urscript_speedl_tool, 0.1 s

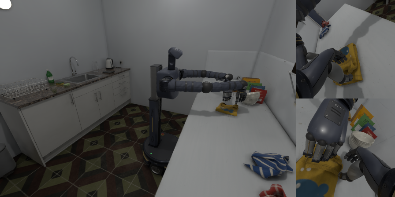R 833 550 1136, 0 100 0, 68 0 73, 52, tips 15 14 125, 21 81 125, 4 80 125, -13 81 122, -27 83 109. L 753 559 1225, 0 100 0, 39 0 92, 53, tips 15 -13 124, 21 -80 125, 4 -81 125, -12 -81 122, -28 -83 109. Base. Camera 1525, -1 41 91, 100 1 0

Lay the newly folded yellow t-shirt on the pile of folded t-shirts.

speedl(in_tool([0.008, -0.071, -0.009, 0.00, 0.00, -0.04]), a=5) # right
rq_move(120) # right
set_thumb([0.001, 0.020, -0.005]) # right
set_index([0.001, -0.015, 0.003]) # right
set_middle([0.000, 0.000, 0.000]) # right
set_ring([0.000, -0.012, -0.003]) # right
set_little([0.001, -0.020, -0.001]) # right
speedl(in_tool([-0.030, 0.033, -0.024, 0.00, 0.00, 0.04]), a=5) # left
rq_move(118) # left
set_thumb([-0.001, -0.027, 0.001]) # left
set_index([-0.003, 0.017, 0.006]) # left
set_middle([-0.001, 0.009, 0.002]) # left
set_ring([-0.003, 0.018, 0.004]) # left
set_little([0.002, 0.017, -0.003]) # left
set_base([0.000, 0.000, 0.00])
